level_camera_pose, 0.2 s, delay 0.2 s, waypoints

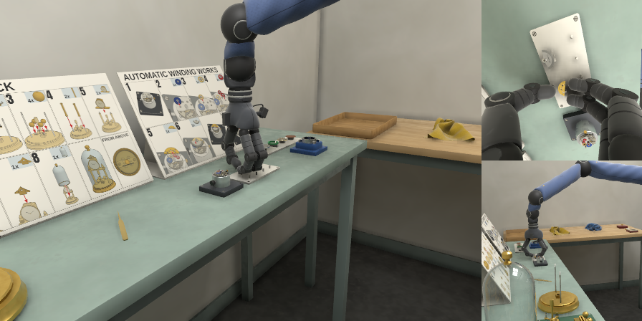R -3 297 915, 0 100 0, 55 0 -84, 19, tips 0 -22 158, 15 20 160, -15 20 161. Base. Camera 314, -1 29 96, 100 2 0
R499574479500600500555500416019t500500500i500500500m500500500 B500500500

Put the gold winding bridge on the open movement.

hold
